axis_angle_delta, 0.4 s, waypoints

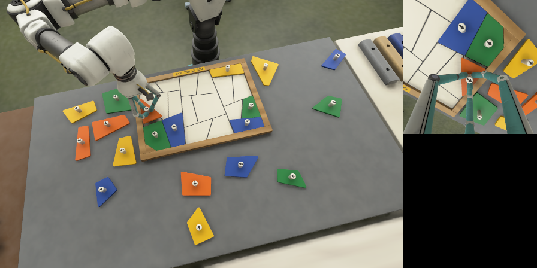R 392 -403 43, 1 0 -100, -9 -100 0, 10, tips 0 -12 199, 9 5 199, -10 5 199. Base. Camera 814 -352 700, -36 12 -92, 41 91 -4

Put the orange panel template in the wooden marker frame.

position: 0.1 -0.1 -1.3; rotation: -0.83 -0.55 0.00 0.9; gripper: 0.0; thumb: 0.0 0.4 -0.1; index: -0.7 -0.4 -0.3; middle: 0.7 -0.4 -0.3
base: 0.0 0.0 0.0
